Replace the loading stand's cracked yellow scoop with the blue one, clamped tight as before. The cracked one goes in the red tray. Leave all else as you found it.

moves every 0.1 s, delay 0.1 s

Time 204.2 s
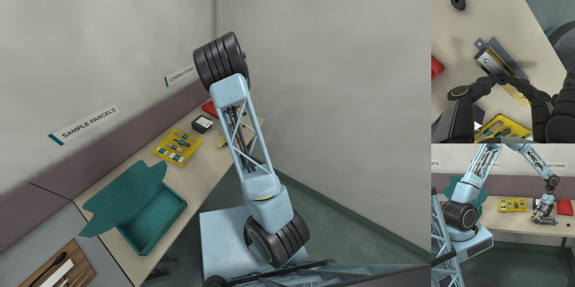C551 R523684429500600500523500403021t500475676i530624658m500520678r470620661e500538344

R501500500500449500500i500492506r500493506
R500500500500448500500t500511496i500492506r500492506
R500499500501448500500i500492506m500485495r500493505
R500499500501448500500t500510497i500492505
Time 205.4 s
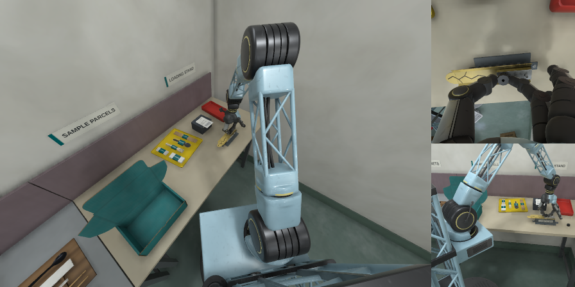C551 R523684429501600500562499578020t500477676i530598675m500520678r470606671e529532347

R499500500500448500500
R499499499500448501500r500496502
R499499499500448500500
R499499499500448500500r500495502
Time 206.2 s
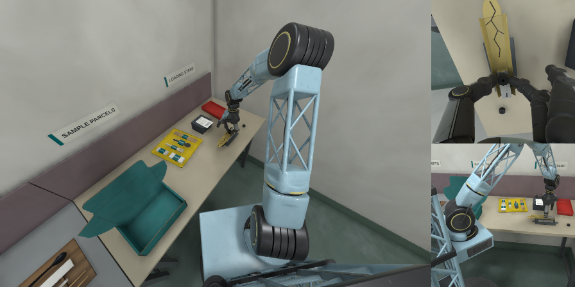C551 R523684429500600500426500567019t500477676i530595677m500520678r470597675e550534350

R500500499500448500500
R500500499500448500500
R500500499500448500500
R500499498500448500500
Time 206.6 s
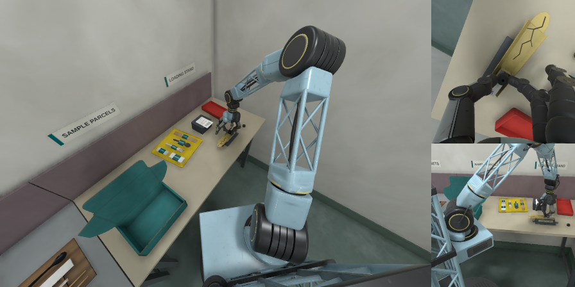C551 R523684430500600500400500500019t500477676i530595677m500520678r470594676e559536351

R500499499500448500500
R500500499500449500500e528513504
R500500499500450500500
R501499499500450500500
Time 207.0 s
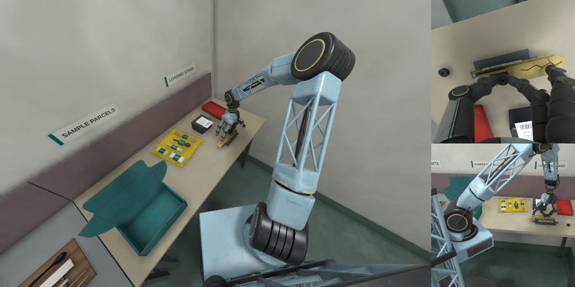C551 R523684430500600500427500432019t500477676i530595677m500520678r470594676e570541353

R501499499500450499500
R501500499500451500500
R500500499500452500500
R500499499500452500500
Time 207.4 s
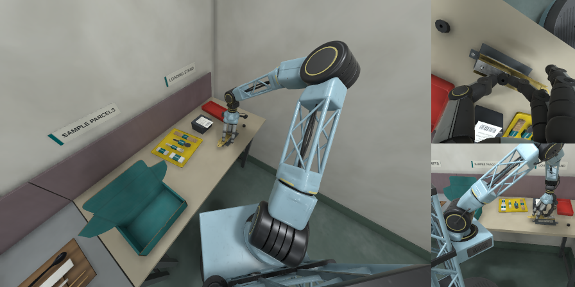C551 R523684429500600500489500401019t500477676i530595677m500520678r470594676e580546355

R500499500500452500500
R500499500500454500500e522517504
R501499500500468500500
hold
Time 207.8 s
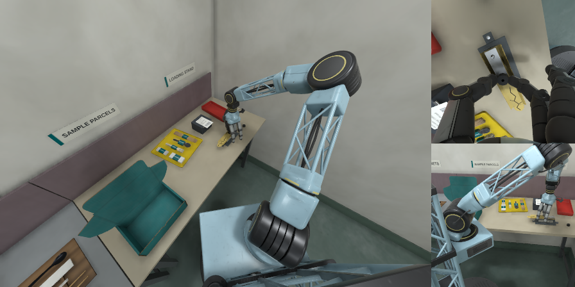C551 R523684429500600500552500415019t500477676i530595677m500520678r470594676e588553356

hold
R500500500501500500500
hold
hold
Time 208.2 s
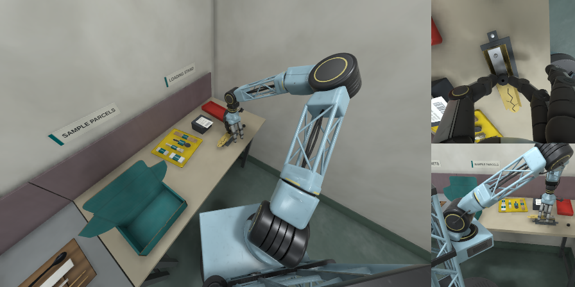C551 R523684429500600500557500418019t500477676i530595677m500520678r470594676e590554357

R500498500500504500500t500508497m500487495
R500497500500509500500t500503499m500494498
R500497500500517500500t500499500m500501500
R500496500500526500500
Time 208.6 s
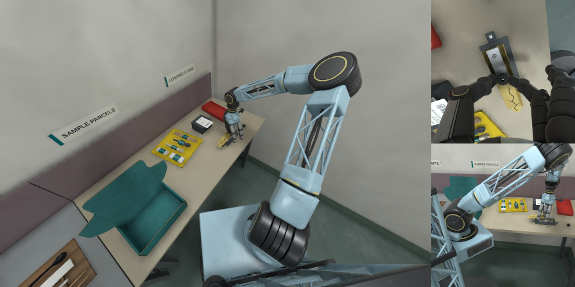C551 R523684429500600500550500413020t500476676i530595677m500520678r470594676e589553356

R500497500500537500500t500499500m500501500
R500498500500544500500t500499500
R500499500500548501500t500497500i500504498m500503500r500504498
R500499499500549501500t500494500i500510495m500506500r500510495e481487496
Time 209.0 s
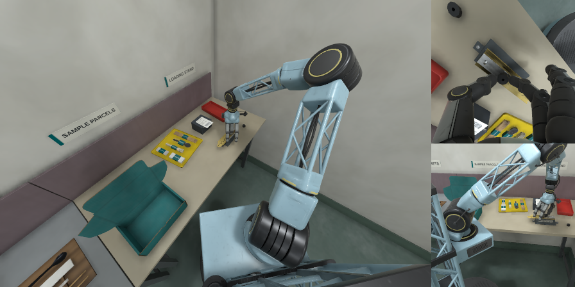C551 R523683430500600500498500400024t500475676i530595677m500522679r470594676e583548355

R500500500499549500500i500517491r500516492
R500500500499549500500t500497500i500518489m500503500r500521488
R500500500500550500500i500515490
R500499499500550500500t500501500i500511492r500513490
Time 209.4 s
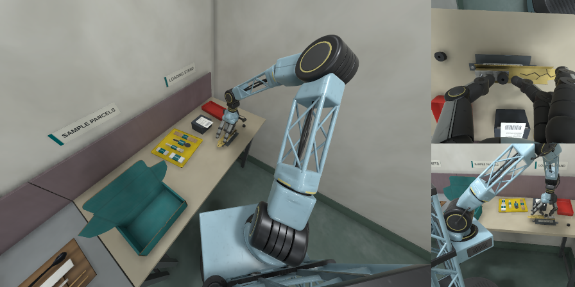C551 R523683429500600500433500426034t500470676i530612667m500527679r470613666e574542353

R499499500500550500500i500509492r500508493
R500500501500550500500i500506495r500506495
R500500500500551500500
R500499499499552500500e478492497
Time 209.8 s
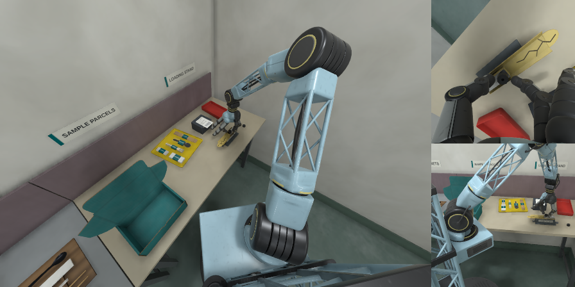C551 R523683429500600500401500489033t500471676i530621661m500527679r470624658e564537352

R500499499499552500500i500504497
R501500500500552500500
R500500500500552500500
R499500500500552500500i500501499
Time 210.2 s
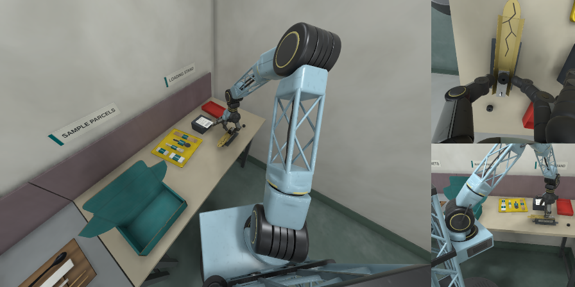C551 R523683429500600500420500560033t500471676i530624657m500527679r470624657e554534350

R500500500500551500500
R500500500500551500500
R500499499500552500500
R500500500500552500500
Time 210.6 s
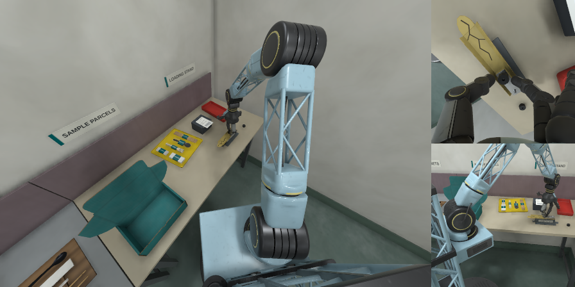C551 R523683429500600500482500598033t500471676i530625657m500527679r470624657e544532349

R500500500500552500500
R500500500500552500500
R500500500500552500500e480500498
R500500499499551500500
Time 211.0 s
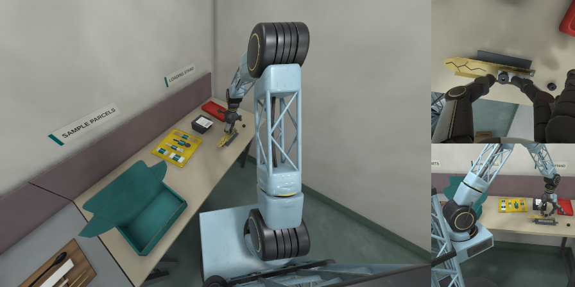C551 R523683429500600500554500584033t500471676i530625657m500527679r470624657e534532347

R500500500499551501500
R499500500500552500500
R499500500500552500500
R500500499500552500500
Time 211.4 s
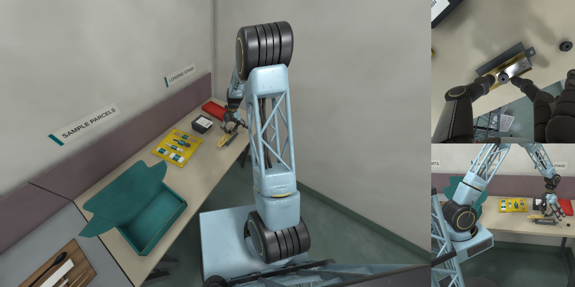C551 R523683429500600500597500525033t500471676i530625657m500527679r470624657e525532346

R501501500500552500500
R500501500500551500500
R499501500499551500500
R500501500499552500500
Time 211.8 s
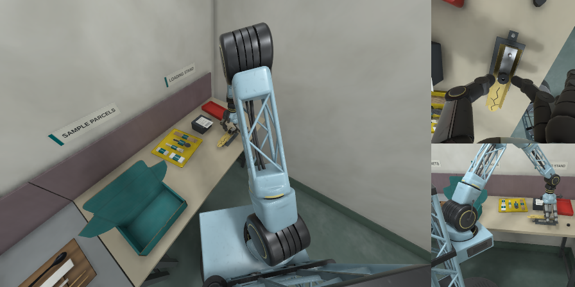C551 R523683429500600500588501452033t500471676i530625657m500527679r470624657e515533345

R500502500499552500500
R500503500500552500500
R500503500500552500500
R500503500499550500500
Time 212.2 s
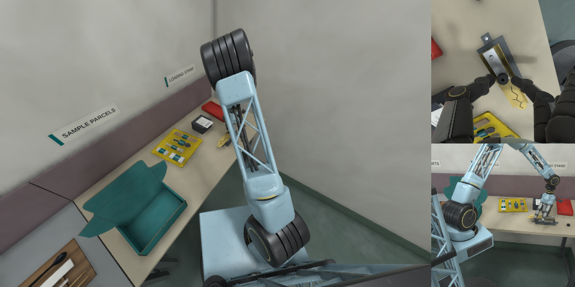C551 R523684429499600500531500405033t500471676i530625657m500527679r470624657e504537344

R500501500499535500500
R501500500500515499500
hold
hold
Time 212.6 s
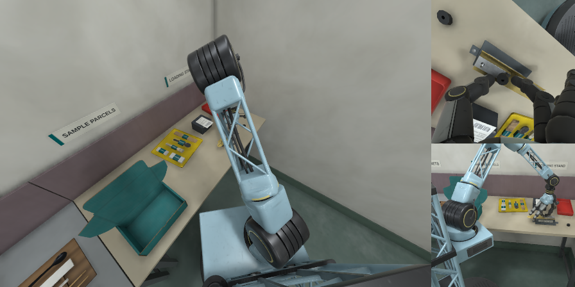C551 R523684429500600500491500400034t500470676i530625657m500527679r470624657e497540344

Rt500501499
Rt500502499m500498499
R501500500m500494499
Rt500501500m500494500
R500500500500499500500
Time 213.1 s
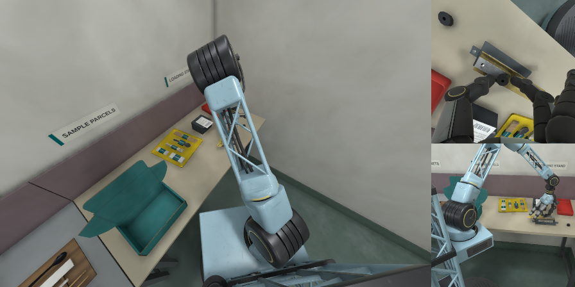C551 R523684429500600500491500400029t500471676i530625657m500524678r470624657e497540344

R499500500500498500500m500495500
R500500500500496500500t500501500m500498500
R500500500500494500500t500504499i500498502m500494498r500498502
R500500500500487500500t500508498i500493506m500489496r500494505
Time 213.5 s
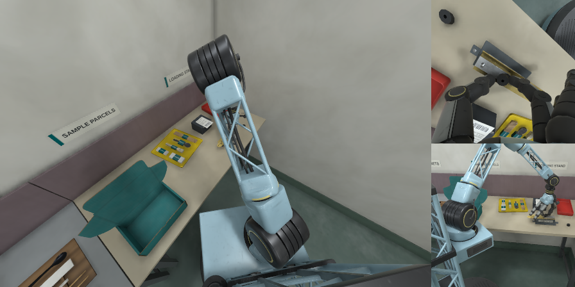C551 R523684429500600500495500400027t500471676i530625657m500521679r470624657e497540344

R500500500500478500500t500510497i500493506m500485494r500493506
R501500501500465500500i500492506r500492506
R501500501500455500500t500508498i500492506m500485495r500492506
R501499501500449500500i500492506r500492506
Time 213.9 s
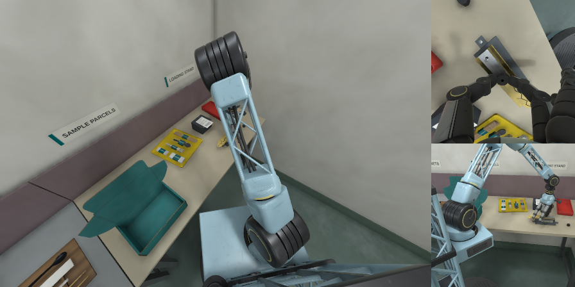C551 R523684429500600500532500405020t500476675i530617663m500519678r470616664e501538345

R500499501501447500500i500492505r500492505e529491502
R500499501501447500500i500492505r500492505
R500499501501448500500t500506498i500492505r500492505
R500499501500448500500i500492505m500484494r500492505
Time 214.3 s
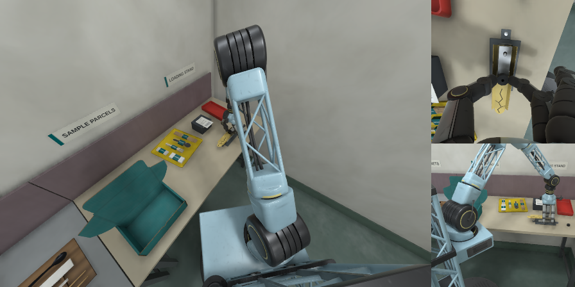C551 R523684429500600500588500452020t500477675i530607670m500520678r470607670e512535345

R500499501500447500500i500492505m500485494r500493504
R499499501500447500500
R499499501501447501500
R499499501500447501500
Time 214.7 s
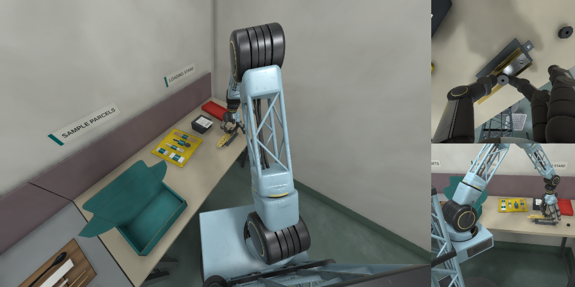C551 R523684429501600500597499524020t500477675i530599675m500520678r470599675e521533347

R499499500500447500500m500484494r500498501
R498499500500448500500i500500499
R498499500500448500500
R498499500500447501500e528500503
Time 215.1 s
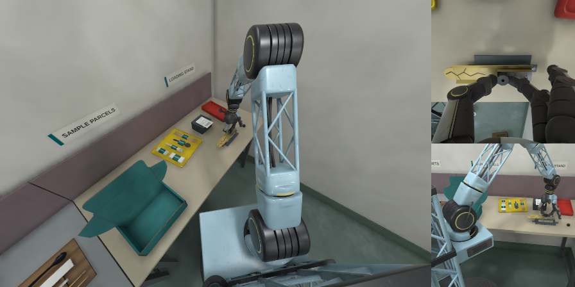C551 R523684429501600500555500584020t500477675i530598675m500520678r470598675e531532348

R498499499500447501500i500497501r500499500
R499499499500447500500
R499499499500447500500
R499499498500448500500r500498501
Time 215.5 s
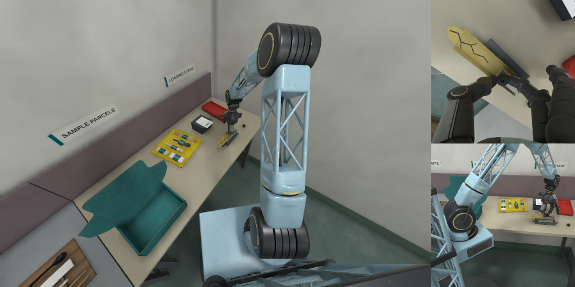C551 R523684430501600500483500599019t500477675i530595676m500519678r470597676e541533349

R500499498500448500500
R499499499500447500500
R500499499500447500500e529507504
R500499498500448500500
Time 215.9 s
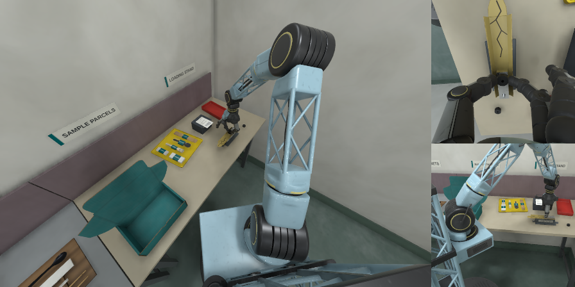C551 R523684430500600500420500561019t500476675i530595676m500519678r470595677e551534350

R500499498500448500500
R501499499500448500500
R501499499500447500500
R501499499500448500500
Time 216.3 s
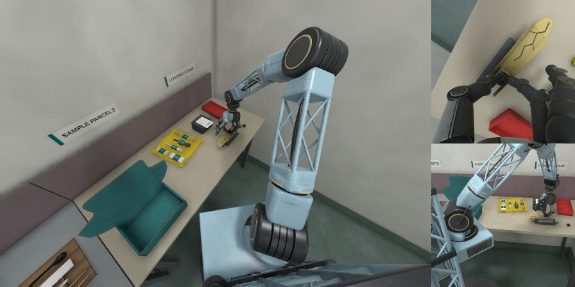C551 R523684429500600500400500490019t500476675i530595676m500519678r470595677e562537352

R501499499500449500500
R501499500500450499500
R501499500500450500500
R501499500500450500500e527515504
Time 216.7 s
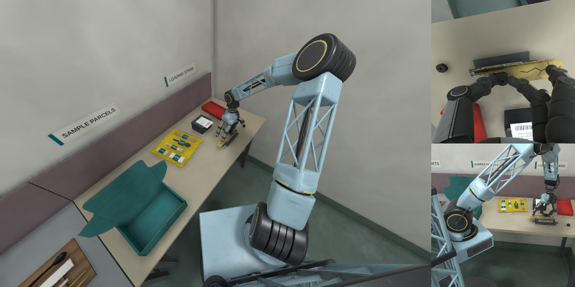C551 R523684429500600500433500426019t500476675i530595676m500518678r470595677e571541353

R501499500500450500500
R501500500501451500500
R500499500501451500500
R500499500500451500500
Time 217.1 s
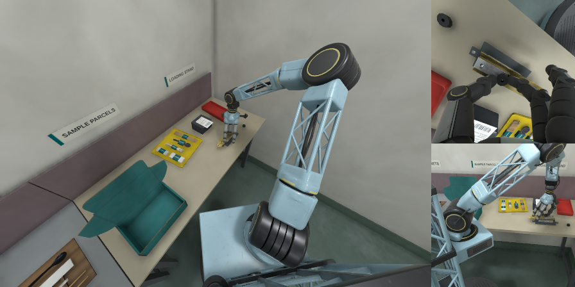C551 R523684429500600500497500400019t500476675i530595676m500518678r470595677e582548355

R500499501500452500500
R500499501500465500500
R500499500500483500500
hold
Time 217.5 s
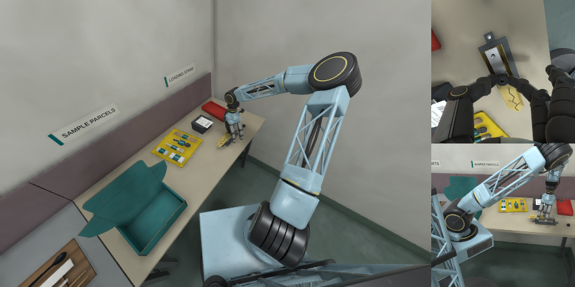C551 R523684429500600500552500415019t500476675i530595676m500518678r470595677e589554357

hold
Rm500487495
R499498500500503500500t500503499m500494498
R499497500500508500500t500499500m500499500e499498499
R499497500500517500500m500501500
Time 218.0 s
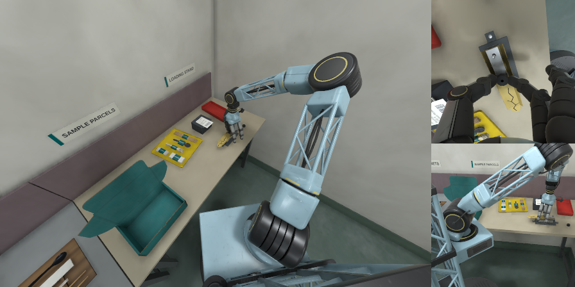C551 R523684429500600500552500415019t500476675i530595676m500519678r470595677e589554357

R500497500500527500500t500499500
R500497500500538500500t500499500m500500499
R500498500500545500500t500498500m500500499
R500499500500549500500t500495500m500503499
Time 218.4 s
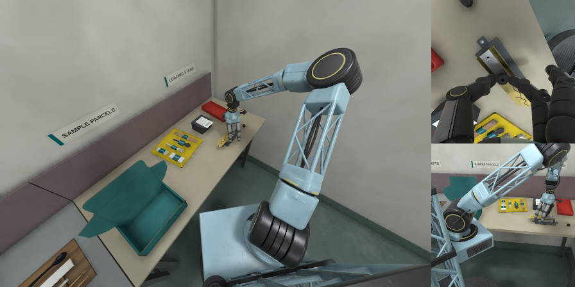C551 R523683429500600500518500402024t500474675i530595676m500521678r470595677e586550355

R500500500500549500500t500497500e479486496
R500500500500549500500i500507497m500504500r500507496
R500499500500549500500i500518490m500504500r500517491
R499499500500550500500i500520488r500519489
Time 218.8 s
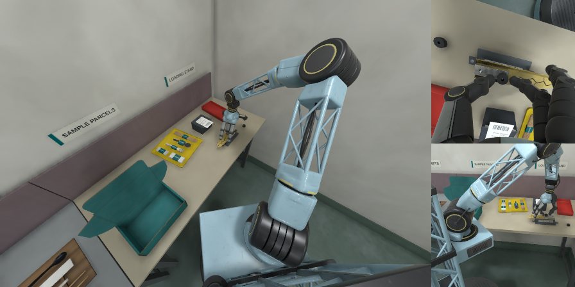C551 R523683429500600500451500413030t500471676i530596676m500524677r470596676e576543354

R500500500500551500500i500518488r500517489
R500500500499552500500i500513490r500512491
R500499500500552500500i500509493r500511491
R500500500500551500500i500506495e479491497
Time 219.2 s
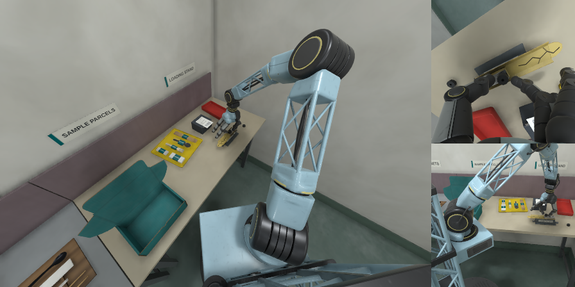C551 R523682429500600500405500469033t500471676i530618662m500527677r470617664e566538352

R500500499500551500500
R501500500499552500500m500500501r500502498
R500500500500552500500i500501499
R499499500500551500500
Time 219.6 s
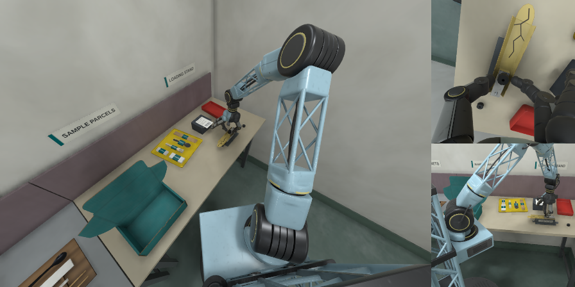C551 R523683429500600500409500541033t500471676i530624658m500527678r470624658e556535351

R500500499500551500500
R500500500500551500500
R500500500500551500500
R500499500500552500500
